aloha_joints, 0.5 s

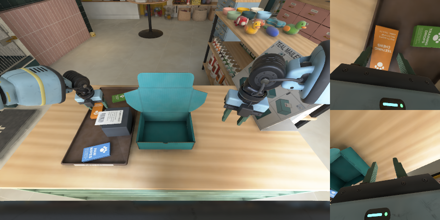R joints 141 50 -120 114 -82 73 -102, 468 -255 153, 0 0 -100, -33 -94 0, 44. L joints 119 40 -121 68 -86 53 -142, 646 366 26, 21 4 -98, 15 -99 -1, 72. Torso joints 391. Base. Head 0 50. Camera 197 0 539, 64 0 -77, 0 -100 0
[2.084, 0.697, -2.107, 1.188, -1.500, 0.933, -2.474, 0.65, 2.456, 0.874, -2.103, 1.983, -1.424, 1.272, -1.781, 0.40, 0.391, 0.000, 0.000, 0.000, 0.000, 0.879]

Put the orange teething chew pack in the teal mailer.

[2.065, 0.686, -2.104, 1.171, -1.502, 0.921, -2.477, 0.65, 2.455, 0.873, -2.103, 1.981, -1.423, 1.272, -1.782, 0.40, 0.391, 0.000, 0.000, 0.000, 0.002, 0.879]
